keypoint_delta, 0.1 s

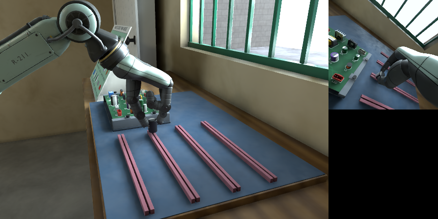R -32 224 539, 5 100 2, 96 -5 28, 7, tips 20 37 148, 22 74 150, 8 53 79, -13 50 70. Base. Camera 291, -1 35 94, 100 2 0

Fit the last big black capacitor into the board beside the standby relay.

R495469507507500503493501499t501506499i501495499m500501499r500500500
